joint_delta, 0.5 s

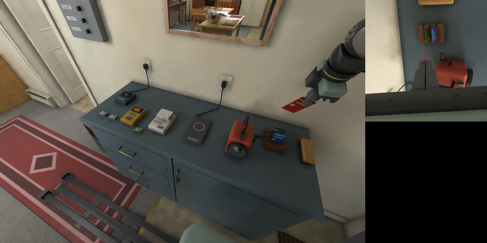R joints 10 3 8 93 -1 64 -98, 535 -25 1128, 34 -2 -94, -94 -10 -33, 0. Torso joints 409. Base. Head 25 45. Camera 6 184 1423, 64 30 -71, 42 -91 0

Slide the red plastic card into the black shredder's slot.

R500500500500500500500501 B500508500
